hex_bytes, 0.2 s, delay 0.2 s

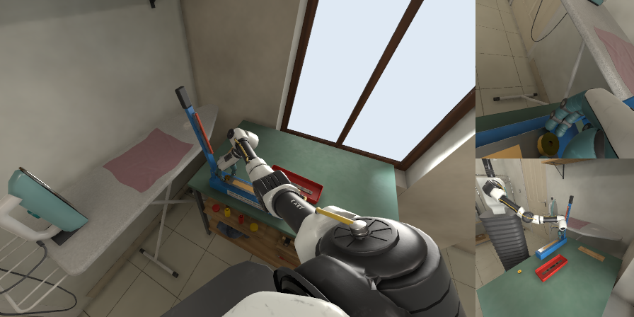R -53 696 539, 0 100 0, -96 0 -28, 32, tips 15 23 125, 24 70 126, 7 70 125, -10 41 66, -21 39 59. Base. Head -33 46. Camera 793, 0 73 69, 100 0 0

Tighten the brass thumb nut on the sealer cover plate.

8067FC7FD800800800AA9800800800800800800800800800800800800800800800800800800800800
